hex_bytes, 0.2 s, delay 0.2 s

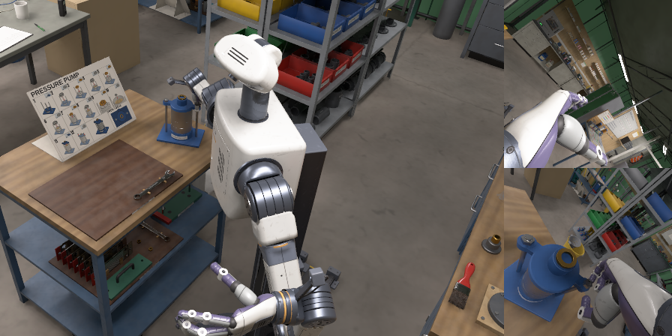R -100 1149 1767, 9 100 -1, 13 0 99, 14, tips 17 27 106, 17 69 108, 6 44 74, -10 41 66, -21 39 59. L -11 731 531, -90 -15 40, 41 -2 91, 96, tips 15 12 123, 21 -106 124, 4 -106 125, -13 -107 122, -28 -104 102. Base. Camera 1324, 7 63 77, 99 -11 0

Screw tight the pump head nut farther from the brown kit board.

82E8B87FC800800800DEF80080080080180C802800800800800800800800800800800800800800800800000800800800800800800800800800800800800800800800800800800
